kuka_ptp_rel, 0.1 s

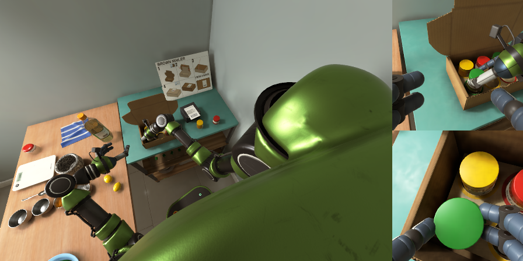R joints -11 8 93 48 -75 78, 599 -29 886, 47 19 -86, 19 -98 -11, 39, tips 0 -28 145, 12 29 147, -12 28 146. L joints 13 -4 123 72 -105 46, 514 120 1052, 68 -53 -50, -61 -79 0, 66, tips 0 42 145, 12 -41 146, -12 -41 146. Torso joints 665. Base. Camera 88 -38 1654, 41 -29 -87, -58 -81 0

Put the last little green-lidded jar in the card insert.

R: PTP_REL {A1 0.03, A2 -0.01, A3 -0.88, A4 0.21, A5 0.57, A6 -0.71}
R: GRIP(24.5)
L: GRIP(66.1)
